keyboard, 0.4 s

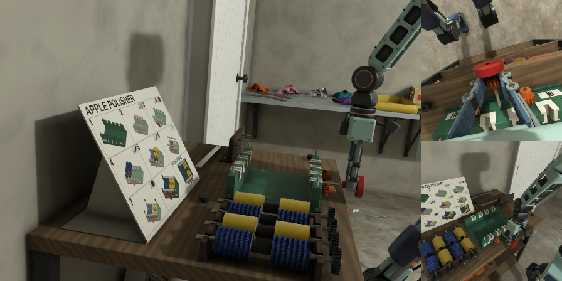R 408 343 1064, 0 100 0, -23 0 -97, 29. Base. Camera 400, 2 23 97, 100 -7 0

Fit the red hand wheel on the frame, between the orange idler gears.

> a13 w3 x9
